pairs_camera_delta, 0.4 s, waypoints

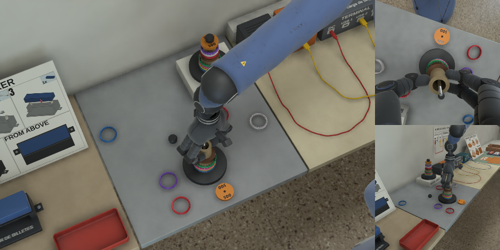R 51 68 1654, -1 50 86, -79 53 -31, 29, tips 0 -26 158, 15 25 160, -15 27 161. Base. Camera 1584, -3 -48 -88

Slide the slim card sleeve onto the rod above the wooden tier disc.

position x=-2 y=-13 z=-25 grip=+20 thumb thumb_x=+0 thumb_y=-12 thumb_z=+3 index index_x=+0 index_y=+12 index_z=+3 middle middle_x=+0 middle_y=+10 middle_z=+4 | base forward=+0 left=+0 turn_left=+0.0
